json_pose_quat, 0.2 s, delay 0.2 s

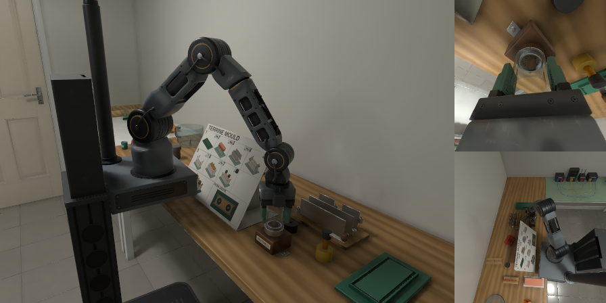R 307 -369 918, 0 0 -100, 88 -48 0, 57. Base. Camera -202 -940 1364, 49 82 -31, 86 -51 2
{"arm": {"position": [0.307, -0.369, 0.918], "rotation": [0.001, -0.861, -0.508, -0.002], "gripper": 0.057}, "base": [0.000, 0.000, 0.000]}

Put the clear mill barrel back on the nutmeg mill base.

{"arm": {"position": [0.308, -0.370, 0.917], "rotation": [-0.003, -0.995, -0.104, 0.001], "gripper": 0.047}}
